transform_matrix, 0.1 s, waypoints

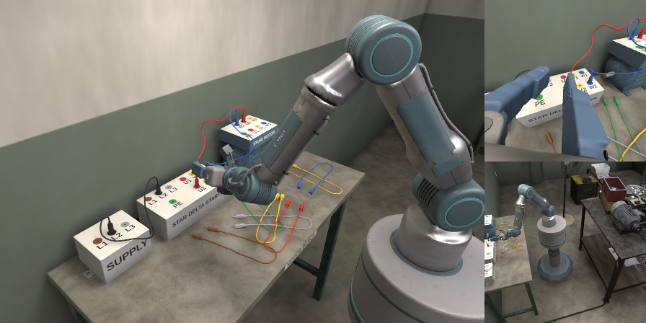R 519 378 217, 95 -1 -31, -11 -95 -30, 27. Base. Camera -196 765 731, 70 -50 -52, -56 -83 4
matrix: 0.293 -0.111 0.950 0.519 -0.324 -0.946 -0.011 0.378 0.899 -0.305 -0.313 0.217; gripper: 0.027
base: 0.000 0.000 0.000

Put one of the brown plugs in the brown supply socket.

matrix: 0.334 0.285 0.898 0.497 0.029 -0.956 0.293 0.417 0.942 -0.072 -0.327 0.137
